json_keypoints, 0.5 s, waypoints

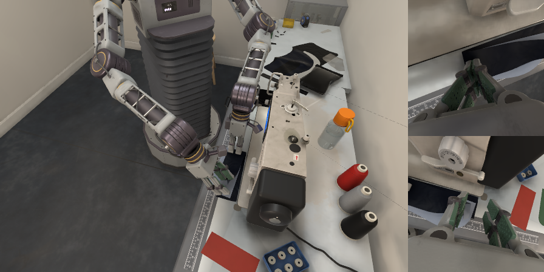R 833 -192 845, 42 41 -81, 70 -71 1, 44. L 704 -52 785, 19 -15 -97, 68 -69 24, 0. Camera 1103 -406 1490, -56 30 -77, 47 88 0
{"right": {"points": [782.9, -240.6, 942.4, 810.4, -169.1, 844.7, 855.5, -214.5, 845.0]}, "left": {"points": [681.8, -34.9, 902.0, 711.4, -59.5, 787.8, 697.5, -45.3, 783.0]}}

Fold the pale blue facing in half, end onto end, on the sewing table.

{"right": {"points": [718.9, -299.8, 1002.1, 733.1, -215.1, 904.4, 803.8, -286.2, 904.5]}, "left": {"points": [635.3, -17.6, 976.7, 685.2, -61.9, 869.6, 632.2, -7.5, 850.9]}}
